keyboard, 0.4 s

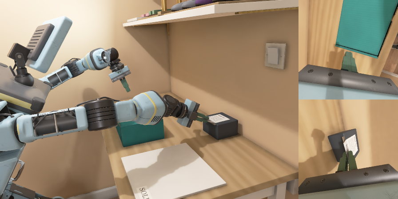R 216 416 972, 83 48 31, 45 -88 16, 5. L -146 320 1244, 37 93 -8, -91 34 -26, 0. Base. Camera 504, -3 30 95, 100 9 0

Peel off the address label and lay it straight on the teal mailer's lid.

R> a1 r4 x4
